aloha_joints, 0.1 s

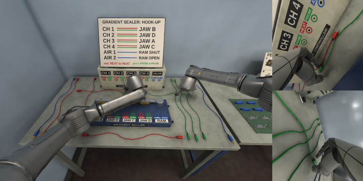R joints 69 55 -79 77 -146 72 -138, 739 -416 21, -5 -64 -76, 100 -7 -1, 14, tips 15 29 135, 17 72 135, 6 47 80, -11 44 71. L joints 54 16 -57 79 9 -92 46, 741 72 24, 4 45 -89, -100 9 0, 14, tips 15 -29 134, 17 -72 135, 7 -47 81, -11 -43 71. Torso joints 738. Base. Head 0 41. Camera 142 -2 584, 75 0 -66, 0 -100 0
[0.947, 0.273, -0.988, 1.376, 0.153, -1.611, 0.799, 0.14, 0.015, -0.029, 0.134, 0.017, -0.072, 0.135, 0.007, -0.047, 0.081, -0.011, -0.043, 0.071, 1.204, 0.962, -1.381, 1.343, -2.553, 1.261, -2.401, 0.14, 0.015, 0.029, 0.135, 0.017, 0.072, 0.135, 0.006, 0.047, 0.080, -0.011, 0.044, 0.071, 0.738, 0.000, 0.000, 0.000, -0.001, 0.721]

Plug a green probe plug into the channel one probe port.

[0.939, 0.271, -0.992, 1.368, 0.144, -1.600, 0.807, 0.15, 0.015, -0.028, 0.134, 0.017, -0.072, 0.135, 0.007, -0.047, 0.081, -0.011, -0.043, 0.072, 1.196, 0.956, -1.384, 1.337, -2.563, 1.254, -2.390, 0.13, 0.015, 0.029, 0.135, 0.016, 0.072, 0.135, 0.006, 0.047, 0.081, -0.011, 0.044, 0.072, 0.738, 0.000, 0.000, 0.000, -0.002, 0.721]
